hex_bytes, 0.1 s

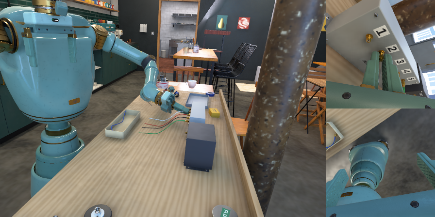R -305 93 600, 0 100 0, -50 0 -87, 110. L 124 334 871, 85 25 -47, -13 -76 -64, 8. Base. Camera 1255, 2 35 94, 100 -5 0

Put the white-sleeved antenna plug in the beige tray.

8008008008008008000007FF7FF8007707EE6D6F4B800800800
